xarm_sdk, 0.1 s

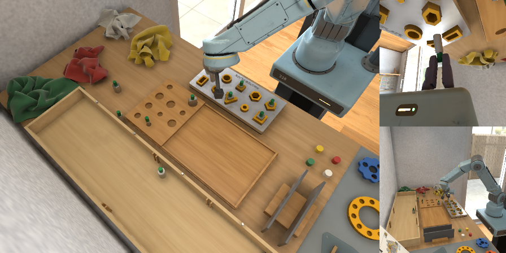R 463 -198 98, -29 -37 -88, 88 -46 -10, 10. Base. Camera 918 157 737, -35 -36 -87, -68 73 -3
arm.set_servo_cartesian([463.0, -197.7, 98.3, -173.7, 27.5, 65.6])
arm.set_gripper_position(122)
base.move(0.0, 0.0, 0.0)

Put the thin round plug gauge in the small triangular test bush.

arm.set_servo_cartesian([433.1, -215.7, 100.3, -177.3, 41.0, 58.7])
arm.set_gripper_position(0)
base.move(0.0, 0.2, 0.0)
